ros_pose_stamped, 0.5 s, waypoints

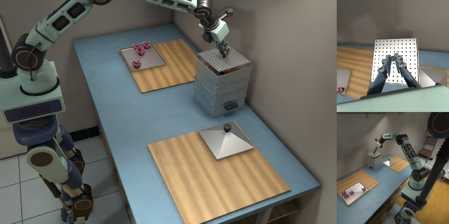R 776 -120 1137, 51 20 -83, 36 -93 0, 15. Base. Camera 118 -1148 1822, 28 71 -65, 93 -37 0
pose: {position: {x: 0.7764, y: -0.1203, z: 1.1368}, orientation: {x: -0.942, y: -0.174, z: -0.283, w: 0.053}}
gripper: {position: 0.0145}
base: {forward: 0.0000, left: 0.0000, turn_left: 0.000}

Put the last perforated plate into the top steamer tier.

pose: {position: {x: 0.7760, y: -0.1210, z: 1.1160}, orientation: {x: -0.944, y: -0.169, z: -0.279, w: 0.053}}
gripper: {position: 0.0000}
base: {forward: -0.0001, left: 0.0001, turn_left: 0.000}
